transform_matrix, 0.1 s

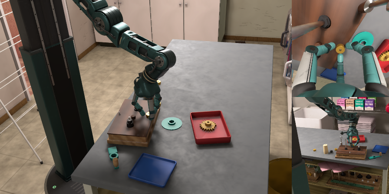R 510 28 68, 0 0 -100, 90 44 0, 33, tips 0 -25 152, 22 12 152, -21 12 152. Base. Camera 1213 -666 747, -61 59 -52, 73 68 -7
matrix: -0.442 0.897 0.002 0.510 0.897 0.442 0.004 0.028 0.003 0.003 -1.000 0.068; gripper: 0.033; thumb: 0.000 -0.025 0.152; index: 0.022 0.012 0.152; middle: -0.021 0.012 0.152
base: 0.000 0.000 0.000

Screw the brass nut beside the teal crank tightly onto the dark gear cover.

matrix: -0.814 0.582 0.000 0.510 0.582 0.814 0.001 0.028 0.000 0.000 -1.000 0.068; middle: -0.021 0.013 0.152
